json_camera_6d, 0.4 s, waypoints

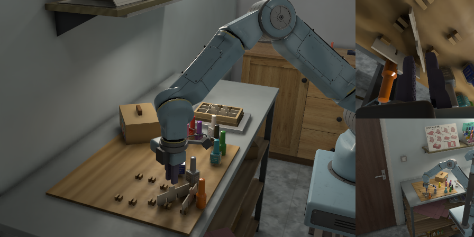R -12 153 1016, -1 91 41, -59 -34 74, 13. Base. Camera 634, 2 -91 -41
{"arm": {"position": [-0.012, 0.153, 1.016], "rotation": [-0.810, 0.228, -0.540, -0.586, -0.336, 0.737], "gripper": 0.013}, "base": [0.000, 0.000, 0.000]}

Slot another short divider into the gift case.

{"arm": {"position": [-0.015, 0.183, 1.031], "rotation": [-0.810, 0.229, -0.540, -0.586, -0.336, 0.737], "gripper": 0.013}, "base": [0.000, 0.000, 0.000]}
